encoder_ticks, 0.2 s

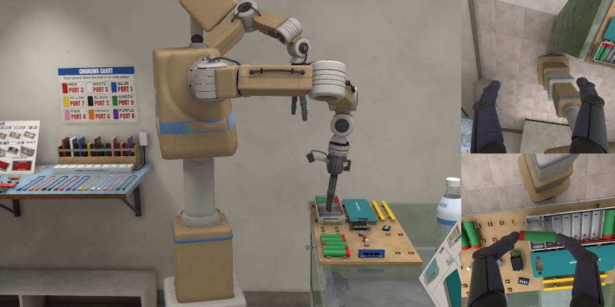R joints 92 28 -111 95 -70 8 89, 364 -223 72, -13 6 -99, 39 92 0, 60, tips 0 -39 146, 0 37 146. L joints 132 21 -126 102 -64 34 -104, 396 218 267, 0 0 -100, 0 -100 0, 126, tips 0 75 146, 0 -74 147. Torso joints 729. Base. Camera -162 -1765 580, 15 97 -22, 99 -16 -3
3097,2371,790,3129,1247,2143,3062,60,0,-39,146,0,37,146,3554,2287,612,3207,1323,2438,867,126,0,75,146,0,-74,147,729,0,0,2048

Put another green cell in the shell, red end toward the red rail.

3125,2274,744,3105,1266,2148,2848,45,0,-29,144,0,20,143,3552,2288,612,3208,1324,2436,868,126,0,75,146,0,-74,147,731,0,0,2048
